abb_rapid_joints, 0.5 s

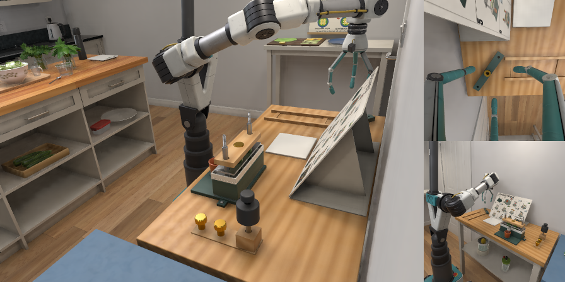R joints 122 1 -118 51 -53 88 73, 643 87 145, -1 0 -100, -86 51 1, 103, tips 0 -58 199, 50 29 199, -50 29 199. Torso joints 269. Base. Camera 786 -1133 539, -47 76 -44, 87 49 -8
MoveAbsJ [122.3,1.1,-118.0,50.6,-52.5,88.0,72.6], vmax, fine, tool0;
g_MoveTo 102.8;
Set_thumb [0.0,-58.0,199.1];
Set_index [49.6,29.3,199.3];
Set_middle [-50.0,28.8,199.2];
Set_torso [269.4];
Set_base [0.0,0.0,0.0];

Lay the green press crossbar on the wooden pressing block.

MoveAbsJ [115.4,-3.3,-121.7,46.1,-53.3,81.7,76.3], vmax, fine, tool0;
g_MoveTo 103.2;
Set_thumb [0.0,-57.9,199.1];
Set_index [49.3,29.7,199.2];
Set_middle [-49.6,28.8,199.3];
Set_torso [270.3];
Set_base [0.0,-0.1,0.0];
